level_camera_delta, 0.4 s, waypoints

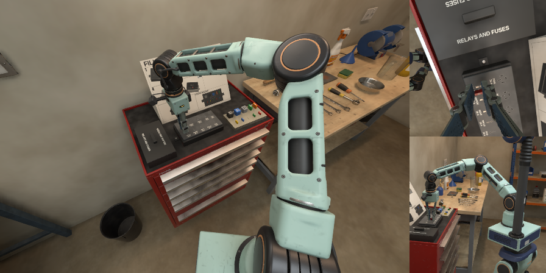R -91 520 504, 7 100 4, -49 0 87, 18. Camera 609, 0 76 65, 100 0 0

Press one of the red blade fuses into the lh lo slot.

R500508503501500499482
